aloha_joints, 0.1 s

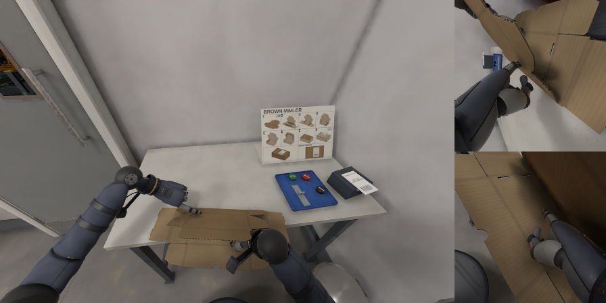R joints -11 15 -29 136 6 -88 17, 320 -77 769, -14 6 -99, 93 35 -12, 0, tips 31 83 87, 27 149 90, 6 40 64, -10 38 58, -21 38 55. L joints 31 34 -30 104 77 -82 -95, 503 120 844, 49 -21 -85, 53 84 10, 0, tips 31 -83 87, 25 -140 100, 6 -40 64, -9 -38 59, -21 -38 54. Torso joints 659. Base. Camera 134 -11 1381, 76 -11 -64, -14 -99 0
[0.538, 0.589, -0.532, 1.815, 1.340, -1.426, -1.658, 0.00, 0.031, -0.083, 0.087, 0.025, -0.140, 0.100, 0.006, -0.040, 0.064, -0.009, -0.038, 0.059, -0.021, -0.038, 0.054, -0.186, 0.270, -0.512, 2.373, 0.103, -1.535, 0.299, 0.00, 0.031, 0.083, 0.087, 0.027, 0.149, 0.090, 0.006, 0.040, 0.064, -0.010, 0.038, 0.058, -0.021, 0.038, 0.055, 0.659, 0.000, 0.000, 0.000]

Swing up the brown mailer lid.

[0.561, 0.565, -0.523, 1.740, 1.387, -1.434, -1.691, 0.00, 0.032, -0.083, 0.087, 0.025, -0.149, 0.089, 0.006, -0.040, 0.064, -0.010, -0.038, 0.059, -0.020, -0.038, 0.055, -0.176, 0.264, -0.512, 2.361, 0.109, -1.562, 0.300, 0.00, 0.031, 0.083, 0.087, 0.030, 0.140, 0.101, 0.006, 0.040, 0.064, -0.010, 0.038, 0.059, -0.021, 0.038, 0.054, 0.659, 0.000, 0.000, 0.000]
